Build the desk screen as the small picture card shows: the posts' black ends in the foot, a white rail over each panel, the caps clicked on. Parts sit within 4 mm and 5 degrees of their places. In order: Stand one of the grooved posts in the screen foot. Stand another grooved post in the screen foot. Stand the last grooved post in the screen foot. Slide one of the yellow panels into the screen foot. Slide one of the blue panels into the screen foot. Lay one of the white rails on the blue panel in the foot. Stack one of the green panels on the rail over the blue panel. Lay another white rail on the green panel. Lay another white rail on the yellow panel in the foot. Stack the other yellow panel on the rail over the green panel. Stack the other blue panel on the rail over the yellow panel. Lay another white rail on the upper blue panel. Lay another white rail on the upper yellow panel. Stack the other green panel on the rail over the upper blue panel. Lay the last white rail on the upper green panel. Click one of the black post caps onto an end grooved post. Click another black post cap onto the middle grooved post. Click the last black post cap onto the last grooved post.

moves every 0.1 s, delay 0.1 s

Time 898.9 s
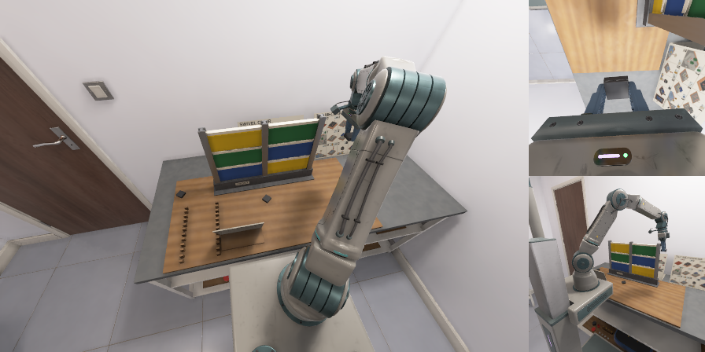C549 R592607404518598504475500597037e558535320 E489549

R471469537501501499500
R468478539501502499500
R467487540500502499500
R470497537500502499500
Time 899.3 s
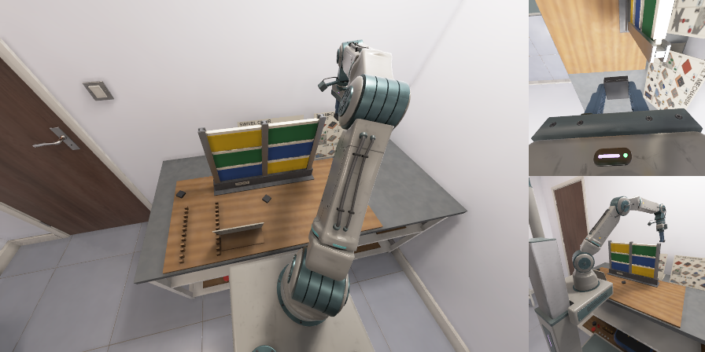C549 R579596420519598505478500597037e554544333 E489549

R475503531
R483508520
R490510512
R496511506
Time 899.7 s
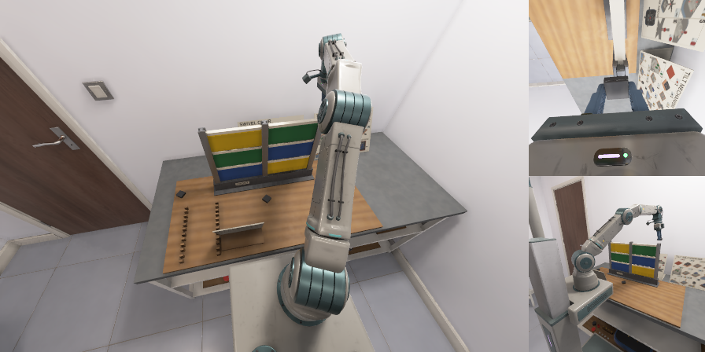C549 R570597430520598504479500598037e550553342 E489549

R499510502
hold
hold
R500500500
